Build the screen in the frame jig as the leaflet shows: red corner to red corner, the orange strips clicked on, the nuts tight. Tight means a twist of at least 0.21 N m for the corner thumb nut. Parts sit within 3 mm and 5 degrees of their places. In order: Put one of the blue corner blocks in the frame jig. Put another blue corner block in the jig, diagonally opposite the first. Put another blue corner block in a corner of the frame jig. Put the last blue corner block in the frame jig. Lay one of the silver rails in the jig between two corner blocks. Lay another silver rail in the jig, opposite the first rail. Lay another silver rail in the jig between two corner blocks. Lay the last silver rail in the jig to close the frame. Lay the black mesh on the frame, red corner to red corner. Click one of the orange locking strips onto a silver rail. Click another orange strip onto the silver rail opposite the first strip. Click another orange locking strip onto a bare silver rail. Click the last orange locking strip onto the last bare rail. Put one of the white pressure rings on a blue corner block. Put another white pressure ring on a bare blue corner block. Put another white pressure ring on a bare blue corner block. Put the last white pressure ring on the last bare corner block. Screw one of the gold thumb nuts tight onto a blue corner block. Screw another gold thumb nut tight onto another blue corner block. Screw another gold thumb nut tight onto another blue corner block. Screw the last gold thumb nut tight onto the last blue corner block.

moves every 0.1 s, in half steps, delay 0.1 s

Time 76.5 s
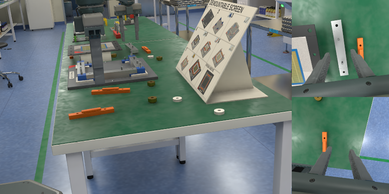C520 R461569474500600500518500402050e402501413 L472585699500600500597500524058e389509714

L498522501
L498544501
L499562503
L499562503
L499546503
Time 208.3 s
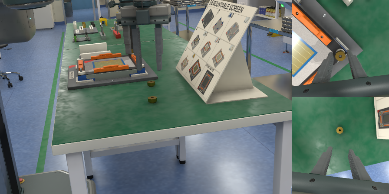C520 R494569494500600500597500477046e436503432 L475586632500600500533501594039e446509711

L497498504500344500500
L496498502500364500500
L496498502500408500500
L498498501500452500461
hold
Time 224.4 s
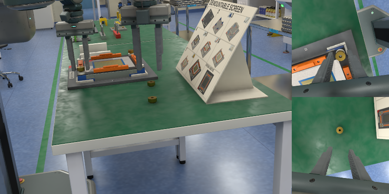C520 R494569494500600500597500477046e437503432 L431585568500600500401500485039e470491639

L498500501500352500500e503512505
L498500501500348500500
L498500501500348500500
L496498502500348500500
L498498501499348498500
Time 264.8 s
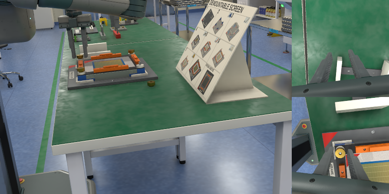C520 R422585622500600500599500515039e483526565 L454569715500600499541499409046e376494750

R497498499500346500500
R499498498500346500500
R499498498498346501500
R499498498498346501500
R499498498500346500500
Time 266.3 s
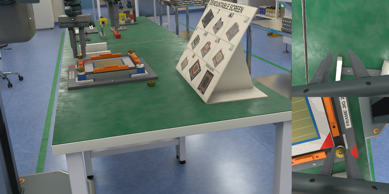C520 R422585622500600500402500519026e484511566 L454569715500600499541499409046e376494750

hold
R499500498500530500500
R499500498500576500500
R499500498500618500500
R499500498500642500500
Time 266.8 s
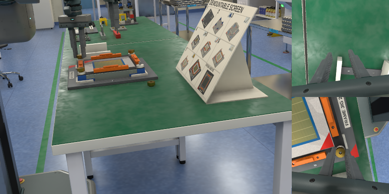C520 R422585622500600500408500539025e484512566 L454569715500600499541499409046e376494750

R499500498500650500500
R497500499500654500500
R497500499500654500500
R497500499500656500500
R497500499500656500500
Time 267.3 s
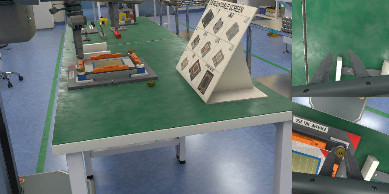C520 R422585622501600499486501599025e484518566 L454569715500600499541499409046e376494750

R497500499502656499500
R497500499502654499500
R497500499503654501500
R497500499503654501500
R497500499502654499500
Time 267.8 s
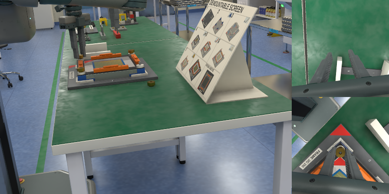C520 R422585622500600499580500559025e483524565 L454569715500600499541499409046e376494750

R498500501500654500500
R498500501500656500500e491546495
R498500501502656499500
R498500501502656499500
R500500500502654499500
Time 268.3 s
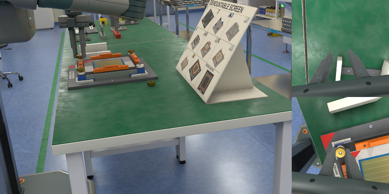C520 R421585622500600499591500458025e481532565 L454569715500600499541499409046e376494750

R500500500502654499500
R500500500502654499500
R500500500502654499500
R500500500502626499500
R500500500502580499500
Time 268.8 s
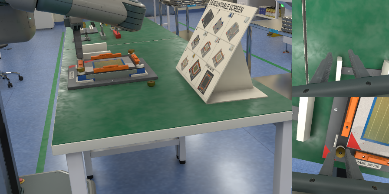C520 R421585622500600500508500400025e478540564 L454569715500600499541499409046e376494750

hold
hold
hold
hold
R500500500500500500514
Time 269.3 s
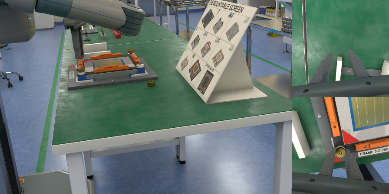C520 R421585622500600500483500402025e478542564 L454569715500600499541499409046e376494750

hold
hold
R498498496
R498498496502488499500
R498498496502448499500
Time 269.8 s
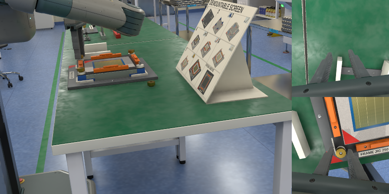C520 R422585622500600500484500401039e478542564 L454569715500600499541499409046e376494750

R499498498500402500500
R499498498500368500500
R499498498500352500500
R496498497500348500500
R498498496500346500500
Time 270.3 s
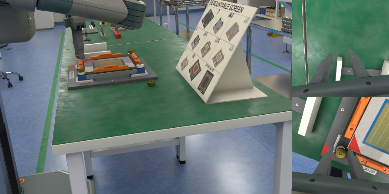C520 R422585622500600500561500421039e480535564 L454569715500600499541499409046e376494750

R499498498500346500500
R499498498500346500500
R499498498501346502500
R497498499501346502500
R499498498500346500500
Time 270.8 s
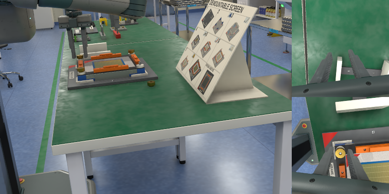C520 R422585622500600500599500515039e482527565 L454569715500600499541499409046e376494750

R499498498500344500500
R498498496500344500500
R498498496500344500500
R499498498500346500500
R499498498500346500500
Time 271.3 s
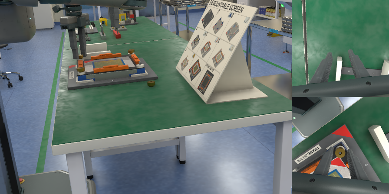C520 R422585622501600500543500590039e483521565 L454569715500600499541499409046e376494750

R497498499500346500500
R497498499500346500500
R497498499500346500500
R499498498500346500500
R498500496500344500500
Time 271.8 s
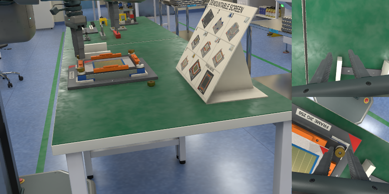C520 R422585622501600500434500575039e484514566 L454569715500600499541499409046e376494750

R498500496500356500500
R499498498500398500500
R499498498500444500461
hold
hold
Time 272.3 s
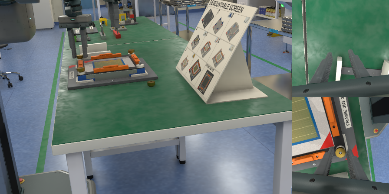C520 R422585622500600500402500519025e484511566 L454569715500600499541499409046e376494750

hold
R499498498500510500500
R499498498500552500500
R499498498500598500500
R498498496500632500500
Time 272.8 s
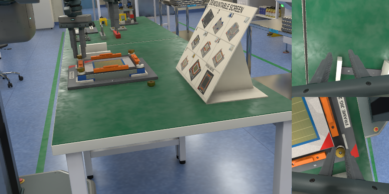C520 R422585622500600500408500539025e484512566 L454569715500600499541499409046e376494750

R498498496500648500500
R496498497500652500500
R497498499500654500500
R497498499500656500500
R497498499500656500500
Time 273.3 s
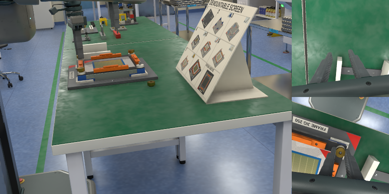C520 R422585622501600500487500599025e484517566 L454569715500600499541499409046e376494750

R497498499500656500500
R497498499503656501500e495542494
R497498499503656501500
R497498499503656501500
R498498501503654501500
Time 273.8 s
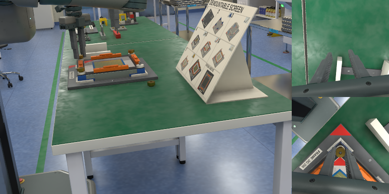C520 R422585622500600499574500567025e483523565 L454569715500600499541499409046e376494750

R498498501500654500500
R498500501502656499500
R498500501502656499500
R498498501502656499500
R498498501502656499500
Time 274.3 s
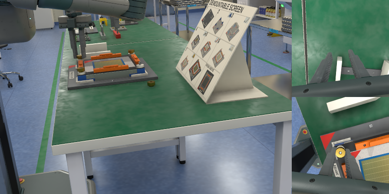C520 R421585622500600499594500467025e482530564 L454569715500600499541499409046e376494750

R499498503502656499500
R500498500502646499500
R500498500500608500500
hold
R497500499500526500500
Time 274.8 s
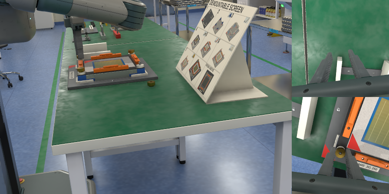C520 R422585622500600500530500405028e480537564 L454569715500600499541499409046e376494750

hold
hold
hold
R497500499500500500519
hold
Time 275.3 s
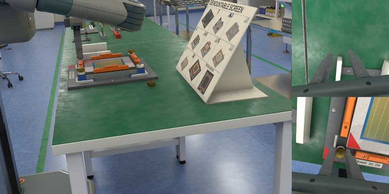C520 R422585622500600500523500403036e479538564 L454569715500600499541499409046e376494750

hold
hold
hold
R499482498e511474499
R500458496502498499506e521426503
R522444476502478499500e543378473
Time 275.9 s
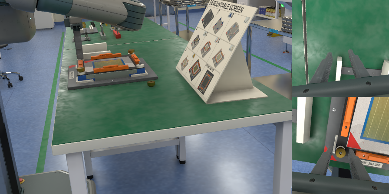C520 R422583622500600500524500403052e480534565 L454569715500600499541499409046e376494750

R553448442500448500500e555374424
R584464410500420500500e555402373
R603480390501402502500
R611490382501394502500
R612496381500392500500
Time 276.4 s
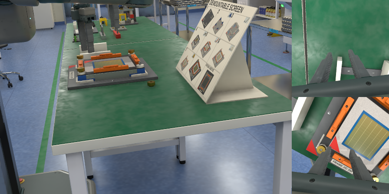C520 R435577609500600500562500422052e489518549 L454569715500600499541499409046e376494750

R610498385499392498500
R609498388499394498500
R605498389499396498500
R603498390499398498500
R603498390499400498500
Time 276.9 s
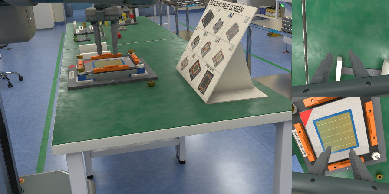C520 R457577587500600501599500483052e491514512 L454569715500600499541499409046e376494750

R601498391497402499500
R602498393497402499500
R601498394499402498500e452482379
R601500394499400498500
R599504394499402498500
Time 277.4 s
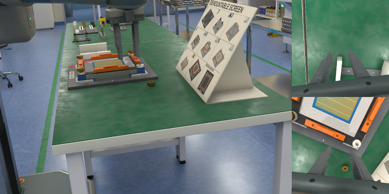C520 R480577564500600500584500555052e481511478 L454569715500600499541499409046e376494750

R596514398499406498500
R580530416500422500500
R552546445500448500500
R526546470
R508532488499490498500
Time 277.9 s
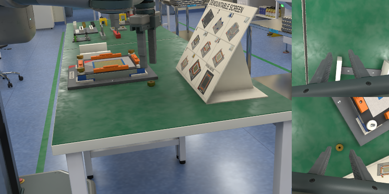C520 R494583549499600500548500588052e474513466 L454569715500600499541499409046e376494750

hold
hold
hold
hold
R499516498
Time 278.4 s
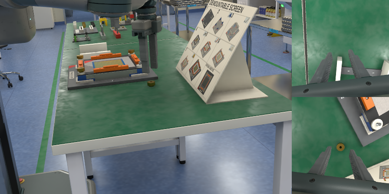C520 R495585548500600500547500588052e474514466 L454569715500600499541499409046e376494750

R500532500
R500550500
R500556500
R499554498e499520503
R497546499e500516504
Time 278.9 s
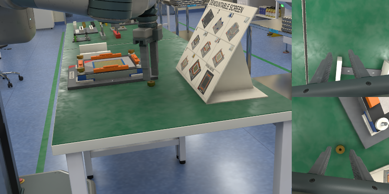C520 R495594549500600500547500588052e473519467 L454569715500600499541499409046e376494750

R499530498e500512504
hold
hold
hold
hold
R499498498500500500460
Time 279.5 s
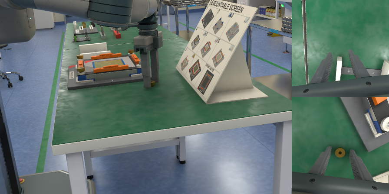C520 R495598549500600500547500588052e473520467 L454569715500600499541499409046e376494750

R497498499500500500460
R497498499500500500466
hold
hold
R499498498
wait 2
R499470498
